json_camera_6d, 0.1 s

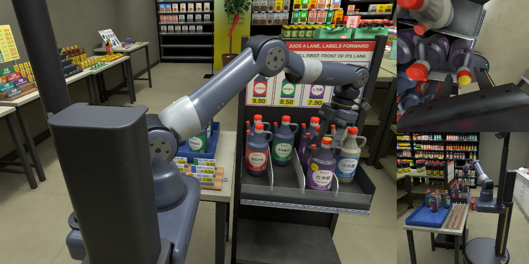R 443 30 901, -18 92 35, 35 39 -85, 52. Base. Camera 642, -2 -90 -44
{"arm": {"position": [0.443, 0.030, 0.901], "rotation": [0.920, 0.029, 0.391, 0.349, 0.394, -0.850], "gripper": 0.052}, "base": [0.000, 0.000, 0.000]}

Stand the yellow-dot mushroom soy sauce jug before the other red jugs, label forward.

{"arm": {"position": [0.446, 0.010, 0.892], "rotation": [0.920, 0.030, 0.391, 0.349, 0.394, -0.850], "gripper": 0.052}, "base": [0.000, 0.000, 0.000]}
